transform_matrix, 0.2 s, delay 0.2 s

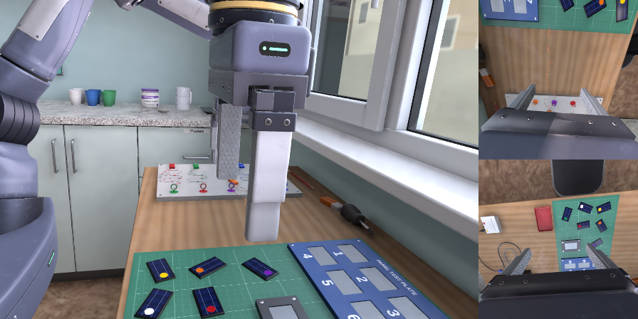R 419 -210 188, 0 0 -100, 0 100 0, 110. L 506 155 112, 0 -1 -100, -100 4 0, 90. Camera 358 -450 282, 23 94 -27, 97 -22 6
right matrix: -1.000 0.000 -0.002 0.419 0.000 1.000 -0.001 -0.210 0.002 -0.001 -1.000 0.188; gripper: 0.110
left matrix: -0.037 -0.999 0.000 0.506 -0.999 0.037 -0.005 0.155 0.005 0.000 -1.000 0.112; gripper: 0.090

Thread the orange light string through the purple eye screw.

right matrix: -1.000 0.000 -0.001 0.419 0.000 1.000 -0.001 -0.210 0.001 -0.001 -1.000 0.188
left matrix: -0.037 -0.999 -0.002 0.505 -0.999 0.037 -0.002 0.168 0.002 0.002 -1.000 0.117
